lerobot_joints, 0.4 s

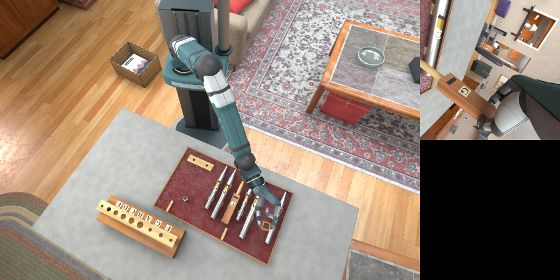R joints -35 56 75 -28 -78, 748 439 201, 95 -6 -31, 7 100 3, 13, tips 15 28 124, 15 67 126, 6 44 66. Torso joints 700. Base. Camera 909 312 1154, -44 -12 -89, -16 99 -5
{"j1.pos": -34.6, "j2.pos": 55.8, "j3.pos": 75.3, "j4.pos": -27.9, "j5.pos": -77.7, "grip.pos": 14, "thumb_x.pos": 14.9, "thumb_y.pos": 27.6, "thumb_z.pos": 124.4, "index_x.pos": 15.4, "index_y.pos": 66.9, "index_z.pos": 125.6, "middle_x.pos": 6.4, "middle_y.pos": 44.3, "middle_z.pos": 66.3, "t1.pos": 700.2, "forward.pos": 0.0, "left.pos": 0.0, "turn_left.pos": 0.0}

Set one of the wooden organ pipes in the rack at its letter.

{"j1.pos": -34.9, "j2.pos": 55.5, "j3.pos": 78.0, "j4.pos": -39.4, "j5.pos": -87.7, "grip.pos": 0, "thumb_x.pos": 15.0, "thumb_y.pos": 32.0, "thumb_z.pos": 123.5, "index_x.pos": 16.0, "index_y.pos": 61.9, "index_z.pos": 124.5, "middle_x.pos": 6.4, "middle_y.pos": 44.5, "middle_z.pos": 65.8, "t1.pos": 700.2, "forward.pos": 0.0, "left.pos": 0.0, "turn_left.pos": 0.0}
